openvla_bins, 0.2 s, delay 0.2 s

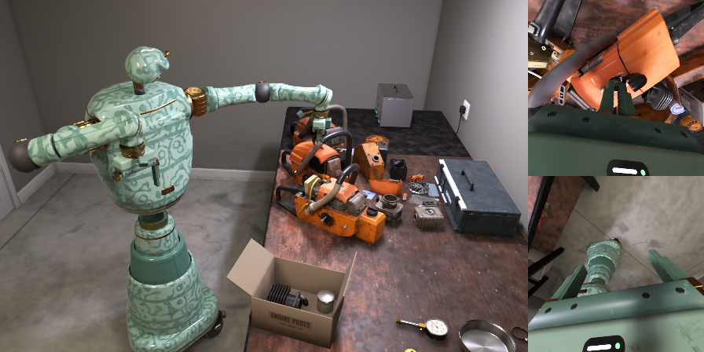R -372 41 1324, 1 87 50, -69 37 -63, 110. L 236 -142 1888, 2 87 50, 24 -49 84, 8. Camera 1897, -1 -87 -49

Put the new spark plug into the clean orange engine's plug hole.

128 128 128 128 128 128 255 128 128 128 129 196 168 0
